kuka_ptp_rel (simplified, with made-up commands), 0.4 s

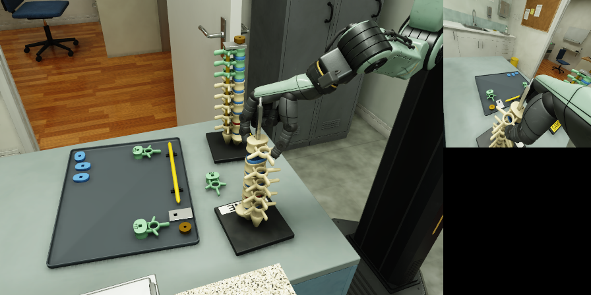R joints -27 -10 122 -36 -87 84, 497 79 252, 30 16 -94, 55 -83 3, 34, tips 20 20 149, 19 91 150, 8 54 76, -14 52 67. Torso joints 841. Base. Camera 766 610 686, -26 -75 -60, -95 32 0

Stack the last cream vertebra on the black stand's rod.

PTP_REL {A1 -0.02, A2 -0.61, A3 -2.52, A4 -0.15, A5 2.51, A6 1.89}
GRIP(18.9)
